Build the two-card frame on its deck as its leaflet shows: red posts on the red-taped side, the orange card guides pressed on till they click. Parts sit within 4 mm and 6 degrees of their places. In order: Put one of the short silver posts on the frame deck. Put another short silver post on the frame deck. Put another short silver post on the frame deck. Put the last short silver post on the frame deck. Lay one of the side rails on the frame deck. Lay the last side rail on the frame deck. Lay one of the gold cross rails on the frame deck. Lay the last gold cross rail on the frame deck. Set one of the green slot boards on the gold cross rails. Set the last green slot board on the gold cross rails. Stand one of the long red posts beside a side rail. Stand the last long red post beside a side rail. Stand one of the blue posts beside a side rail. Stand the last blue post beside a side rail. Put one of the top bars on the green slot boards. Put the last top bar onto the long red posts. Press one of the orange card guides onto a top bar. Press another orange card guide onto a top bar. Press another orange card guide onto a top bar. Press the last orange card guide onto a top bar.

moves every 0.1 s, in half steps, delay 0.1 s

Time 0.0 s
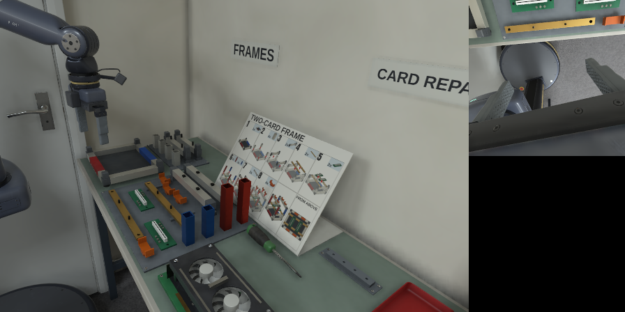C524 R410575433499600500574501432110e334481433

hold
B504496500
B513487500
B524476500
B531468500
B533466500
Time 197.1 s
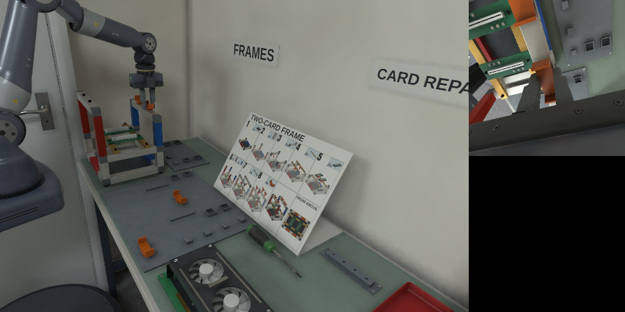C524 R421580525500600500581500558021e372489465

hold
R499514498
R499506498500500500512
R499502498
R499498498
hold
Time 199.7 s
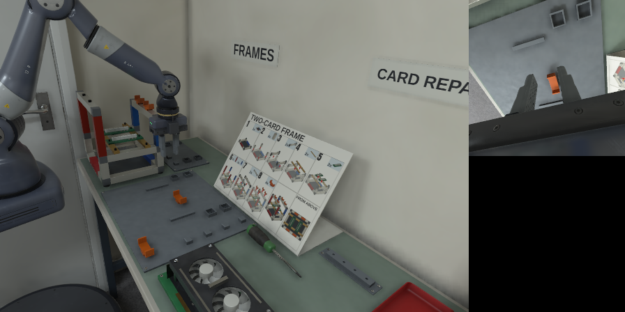C524 R451607475498600500581501558033e389493452

R536576436
R533574441
R527568449
R522558461
R514542475
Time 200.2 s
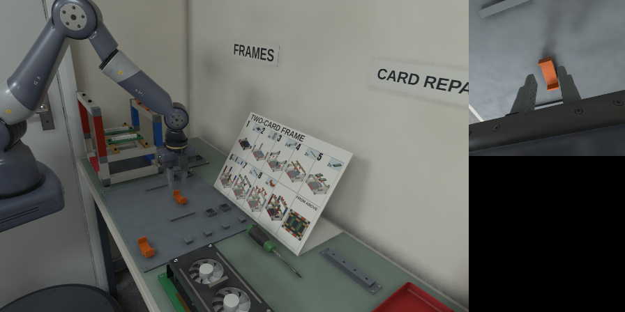C524 R459627459498600500581501558033e405503448

R505528488
R501512496
hold
R498498501
hold
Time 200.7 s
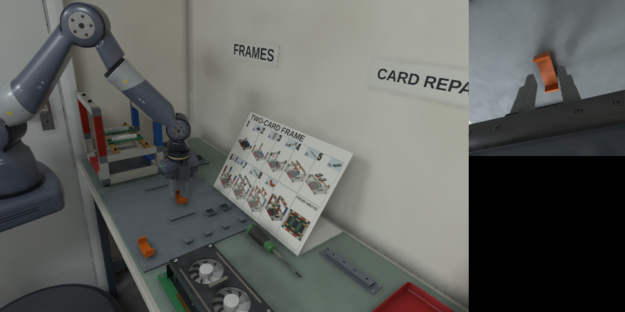C524 R461632457499600500581501558033e410507447

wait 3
R499498502
hold
R498500501
hold
hold
R499510498500502500500
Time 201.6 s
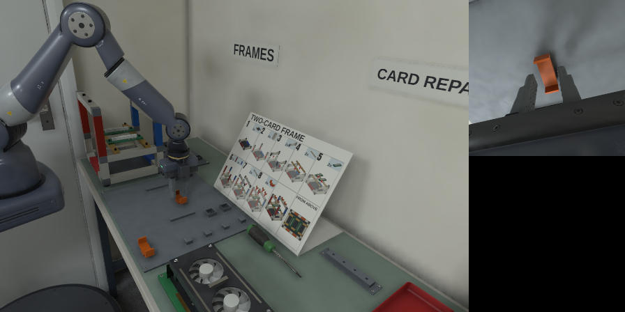C524 R461632458499600500581501558033e410507447

R499522498
R499526498
R498522499
R498512499
hold
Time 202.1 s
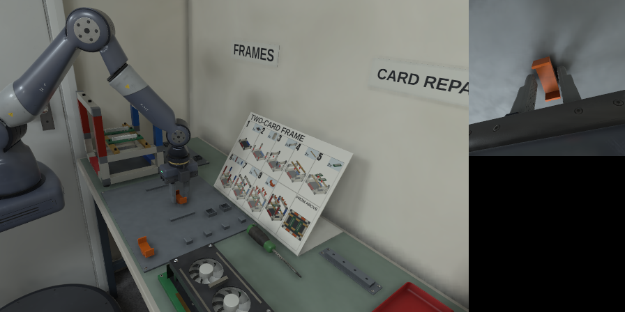C524 R461637457499600500582501558033e412510448

hold
R500500500502500499467
hold
hold
hold
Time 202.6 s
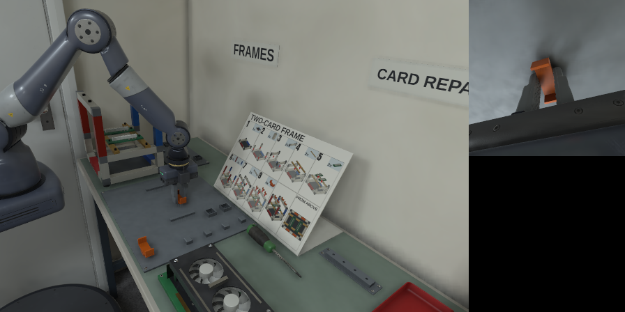C524 R461638457499600500582501557022e413510448

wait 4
R496484501
R493468504
R477446513
R457434524
R441428535
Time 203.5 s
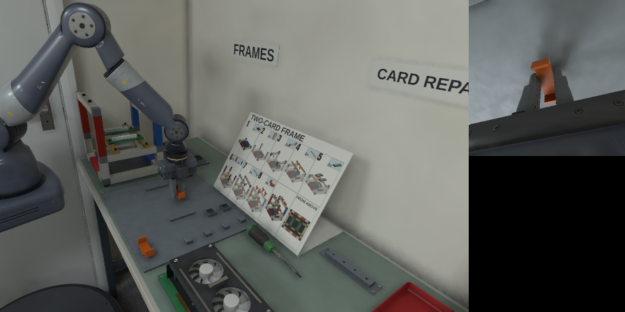C524 R459631459499600500582501558021e408505448

R433430542
R429430543
R429428545
R429430545
R429430545
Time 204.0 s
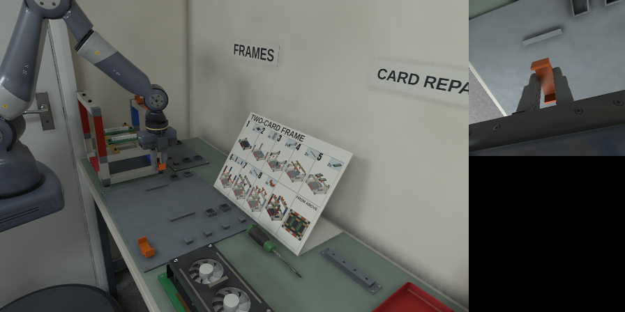C524 R441612470500600500582500558021e387491450

R429428545
R427428545
R429430543
R431430542
R429430545
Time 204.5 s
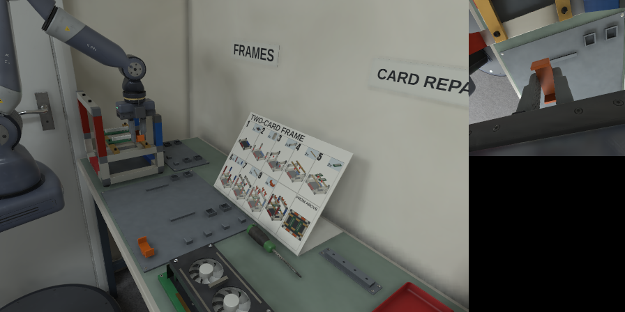C524 R422593482500600500582500558021e365483446

R432430546
R430428547
R429428545
R429430545
R428432547
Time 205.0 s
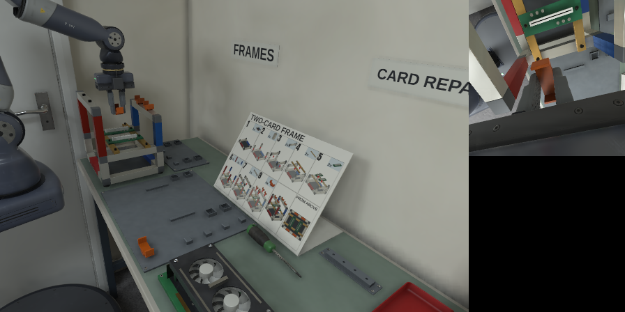C524 R403574493500600500582500557021e350480438

R423446551
R418466554
R410480558
R410490558
R419500554
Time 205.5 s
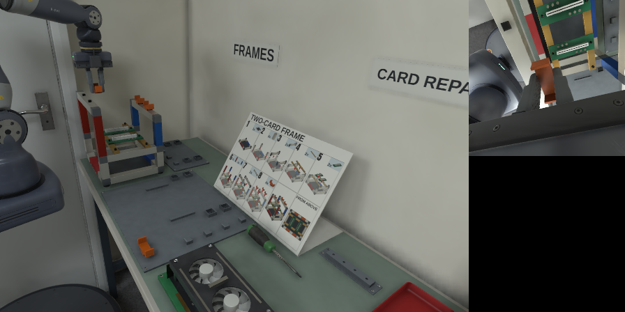C524 R382562507500600500582500557021e346480434

R433506544
R456512529
R477518515
hold
R501504502500500500500
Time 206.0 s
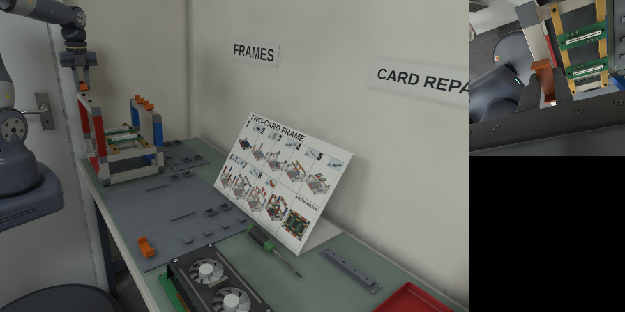C524 R366564517500600499582500557021e347480438

hold
hold
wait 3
R503500497
hold
hold
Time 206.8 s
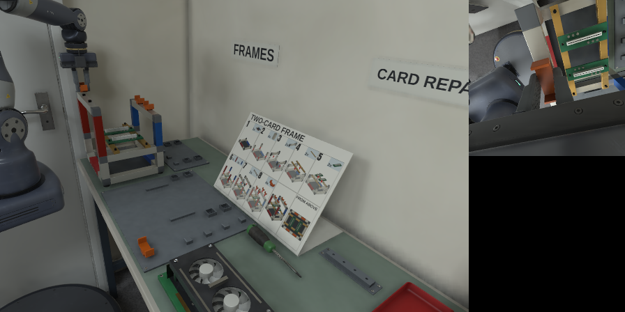C524 R366565517500600499582500557021e347480439

hold
R501502498
R501508496502498501500
R499510496
R499508496
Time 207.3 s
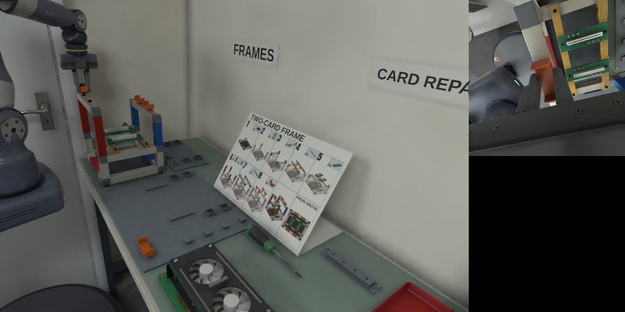C524 R366566517499600500581500558021e347480439

R499506496
R501504498
R503502497
R504504499
hold
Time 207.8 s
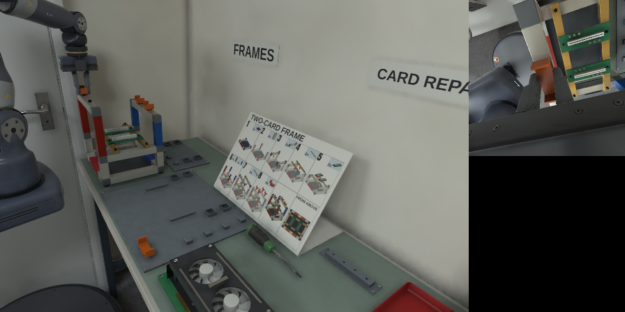C524 R366567516499600500581500558021e347480438

R501502502
R500502500
R499504498
hold
hold
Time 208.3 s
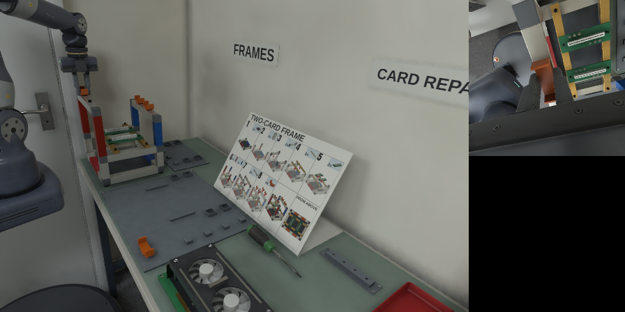C524 R366568517499600500581500558021e347480439

R502506499
R501510498
R499514498
R499516498
R502520499
R502524499
hold
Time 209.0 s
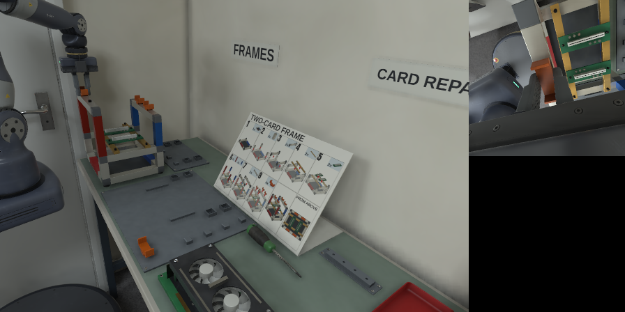C524 R366568517499600501581500558021e347480439

hold
R499514498
R499506498498500501512
R502500499
R502496499
hold
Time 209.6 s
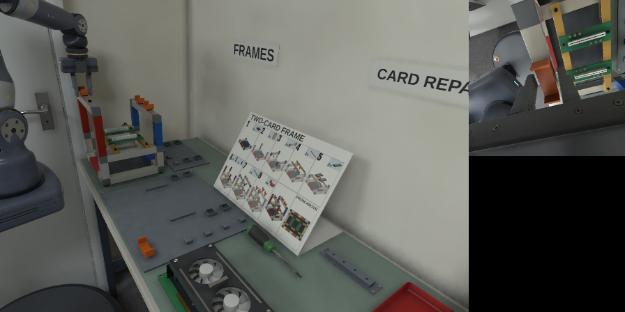C524 R366568517499600500581501558033e348480439

hold
hold
R501486498
R505470495
R515454479
R526448459
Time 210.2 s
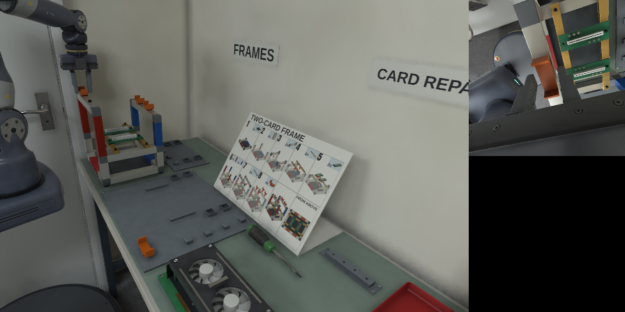C524 R367565516499600500581501558033e347480438

R542462436
R557482420
R563502412
R563514412
R563518412
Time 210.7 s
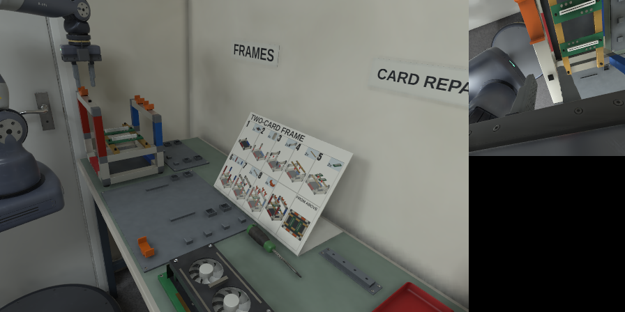C524 R379557499499600500581501558033e342481425

R563518412
R562520410
R562526410
R560538417
R557550422
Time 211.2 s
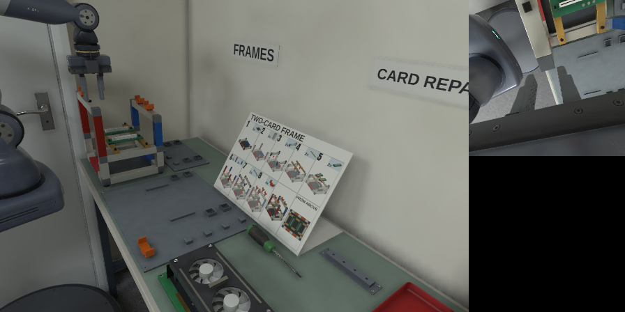C524 R395562476498600501581501558033e333482423

R554560425
R554564425
R552564427
R552564427
R552566427
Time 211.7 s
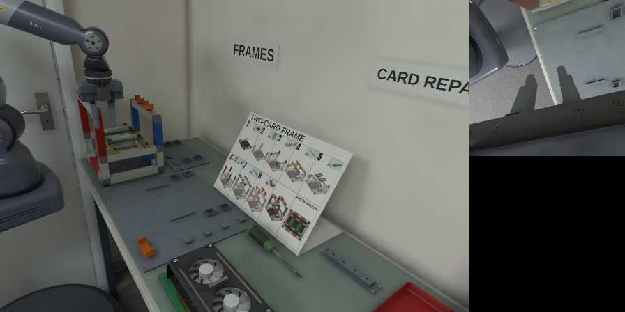C524 R409578456498600501581501558033e339480432

R552566427
R552566427
R552564427
R552564427
R552566425
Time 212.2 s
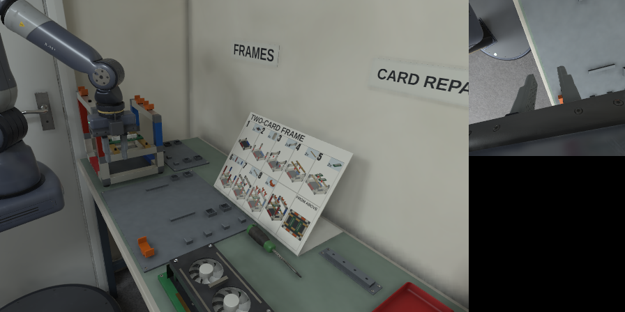C524 R423595436498600501581501558033e360481434

R552564427
R552564427
R552566427
R552566427
R550564428
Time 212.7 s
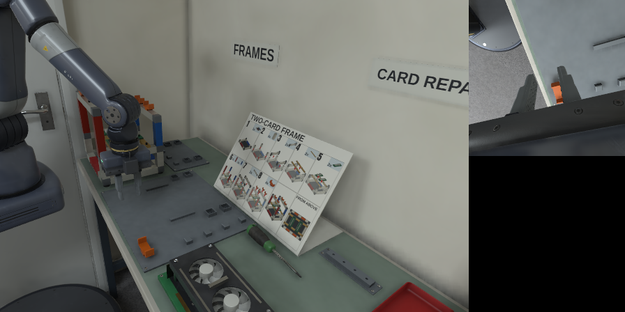C524 R437612417498600501581501558033e384488427

R550566428
R543560440
R535554453
R521542471
R509528487
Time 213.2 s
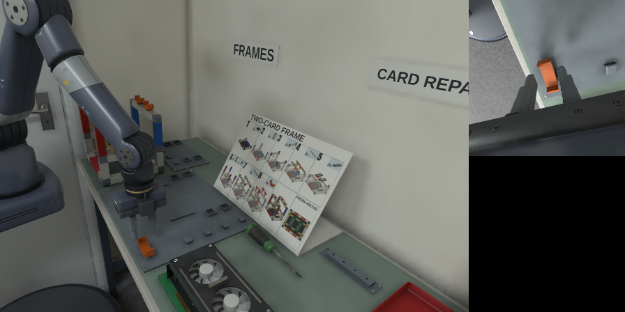C524 R449628400498600501581501558033e402501416

R503514497
R500504500499500498500
R498500501
hold
hold
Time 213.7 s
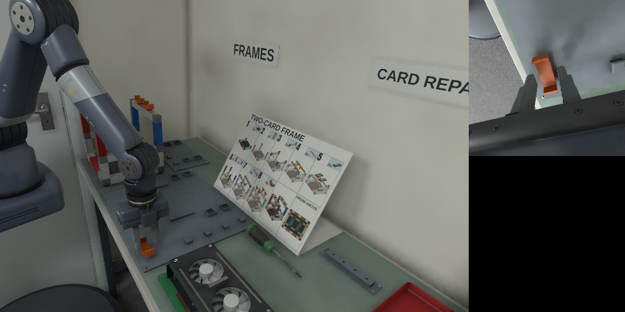C524 R450632398499600501581500558033e405504414

hold
R499498502
R497498503
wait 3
R499510498
R499520496498500499500
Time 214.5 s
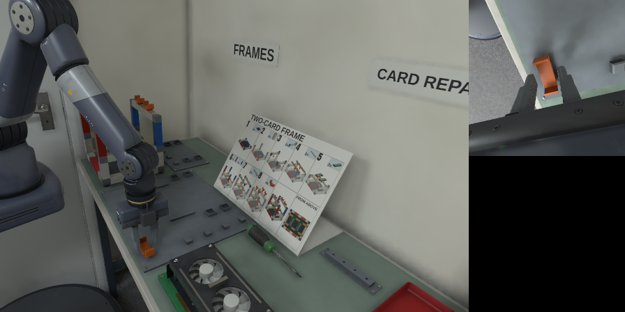C524 R450632398499600501581500558033e405504414

R499524498
R498520501
R500512500
R498504501
hold
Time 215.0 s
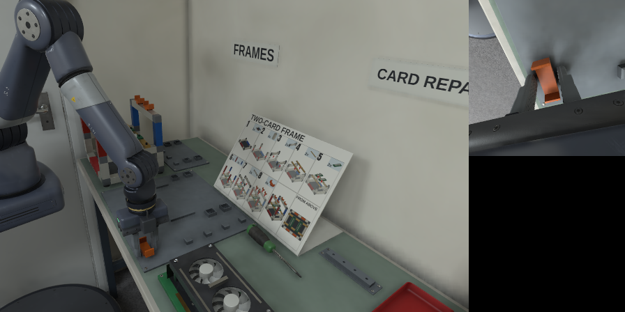C524 R450637398499600500581501558033e407507413

R498500501500500500467
hold
hold
hold
hold
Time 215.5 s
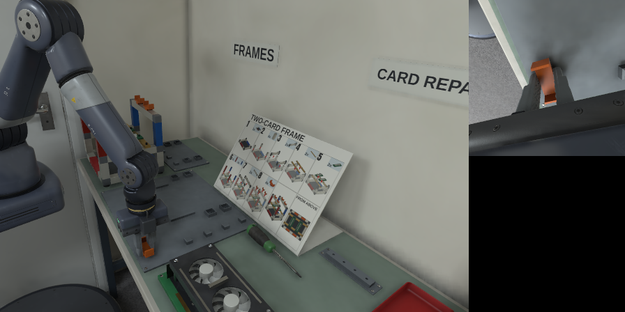C524 R450638398499600500581501558021e407507413

hold
R499486502
R496470507
R485450521
R473436539
R461432554
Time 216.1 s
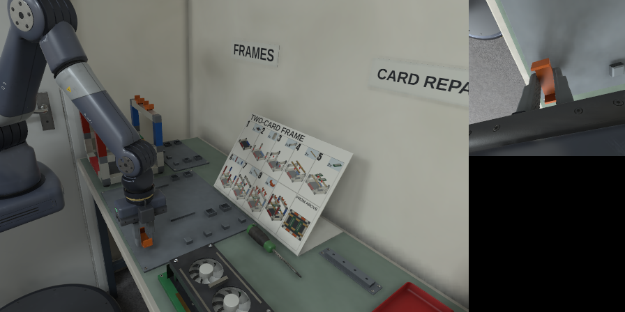C524 R448630401500600500581500558021e403503415

R454434565
R450436568
R449434570
R451434570
R451436570
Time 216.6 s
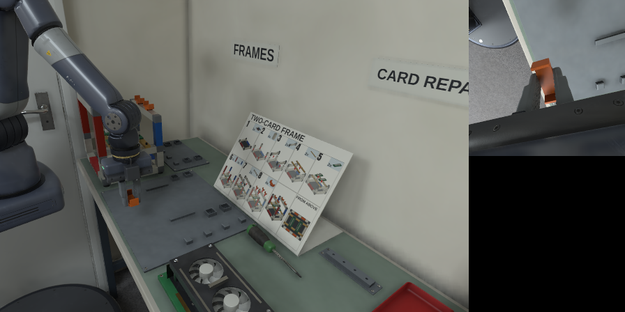C524 R435612418500600499581501558021e385489427

R451434570
R451434570
R453436569
R453436569
R453434569
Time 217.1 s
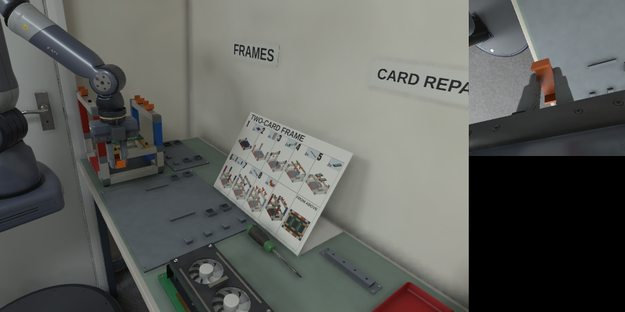C524 R422595437500600499581501558021e360481434

R451434570
R453436569
R453434571
R453434569
R453434569
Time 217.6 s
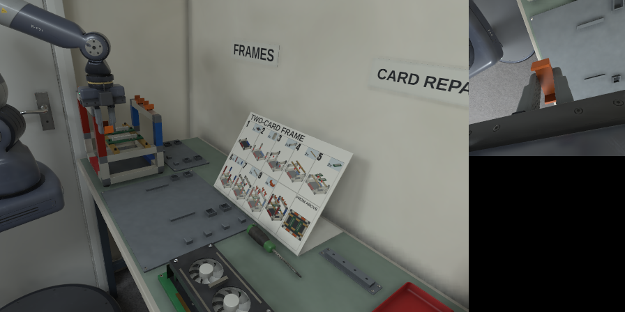C524 R409577455500600499581501558021e339480432

R453436571
R453440576
R449454579501502502500
R446472583
R442484589
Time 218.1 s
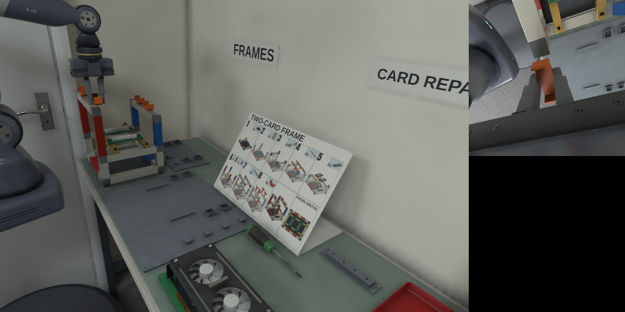C524 R396562475500600498582501557021e333482424

R441492587
R447498579
R460504565
R473512545
R486516523
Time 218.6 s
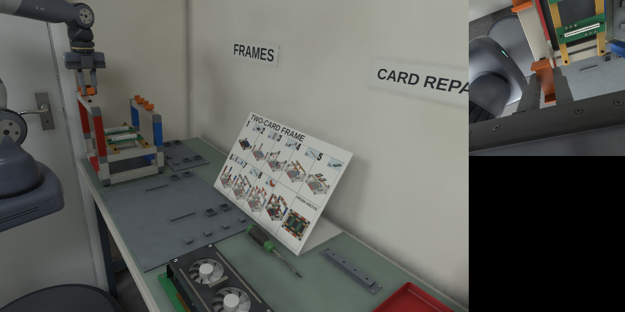C524 R382562495500600498582501558021e340481424

R496512507
R501504502
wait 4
R502500499
R504500499
hold
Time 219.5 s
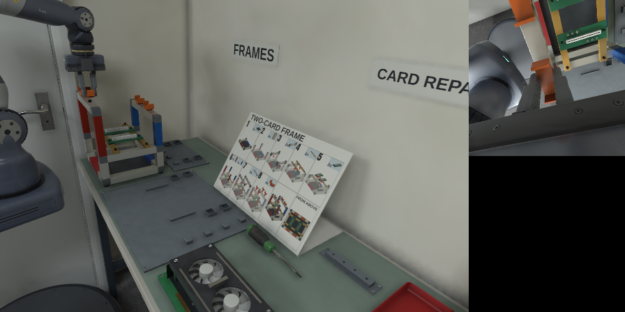C524 R381564497500600499582501557021e342480426

R501500498
hold
hold
R498508499502498499500
R495514497
R495514497
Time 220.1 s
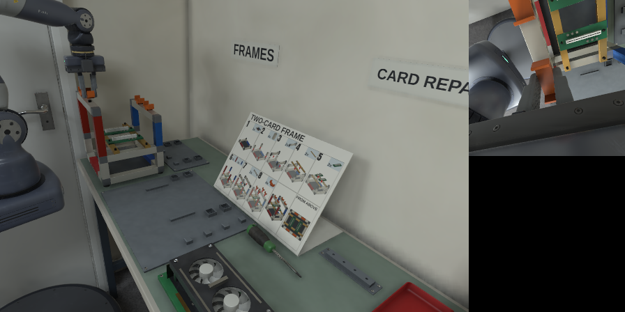C524 R381565496500600499581500558021e342480426

R498510499
R499506498
R501504498
R502504499
R502504499
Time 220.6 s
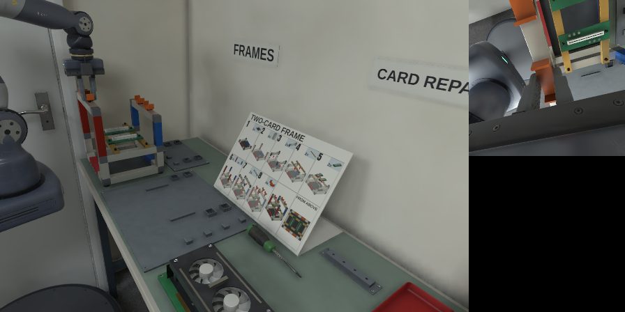C524 R381567496500600500581500558021e342480426

R502506501
hold
R500504500
R499504498
hold
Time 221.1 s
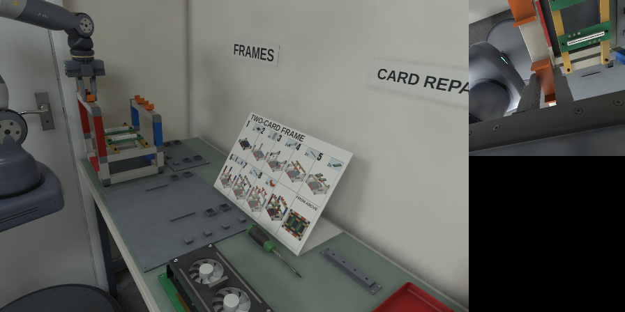C524 R381568496500600499581500558021e342480427

hold
R499508498
R499510498
R499514498
R499518498
R499520498
R502522499
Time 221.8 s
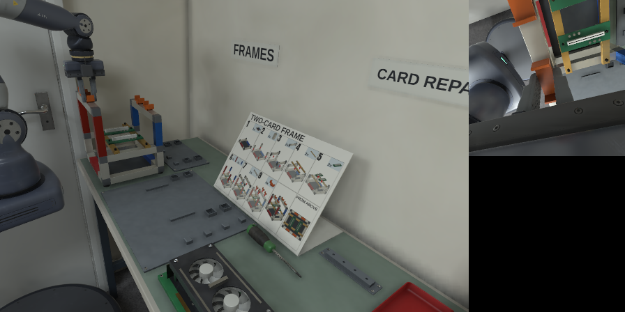C524 R381568496500600500581500558021e342480427

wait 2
R499514498
R499506498501500502512
R500500500
R502494499
hold
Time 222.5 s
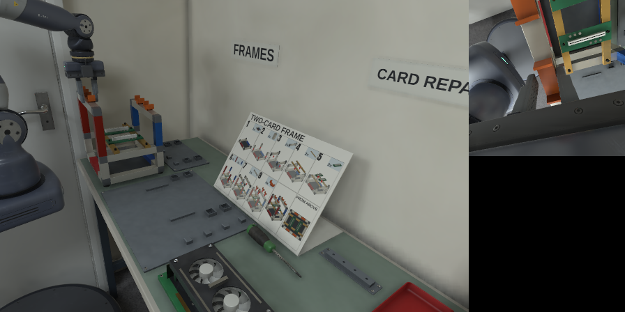C524 R381568496500600500581501558033e342481427

hold
hold
hold
R502488499
R503474497
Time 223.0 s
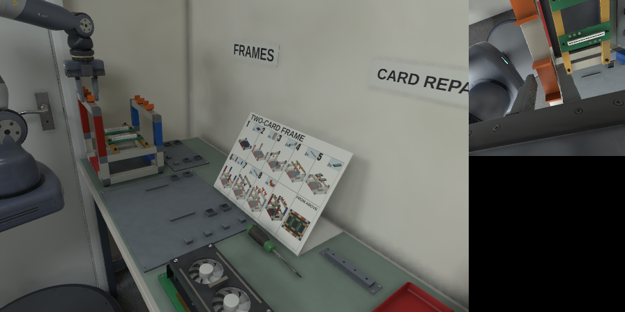C524 R381568496500600500581500558033e342480426

R513458488
R525448477
R543450459
R557456445
R565460436
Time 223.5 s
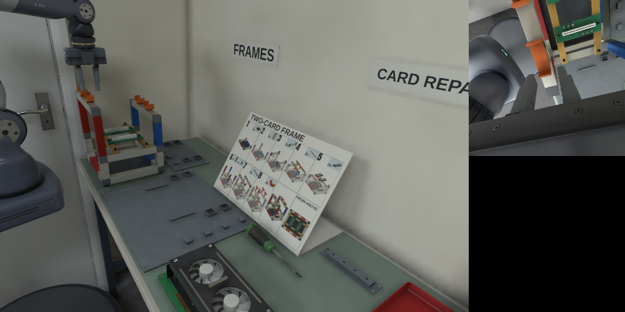C524 R386557491499600500581500558033e339481423

R567460436498500499540
R567460436498500499540
R566464438498500499540
R559468444499500498540
R548474455499500498536
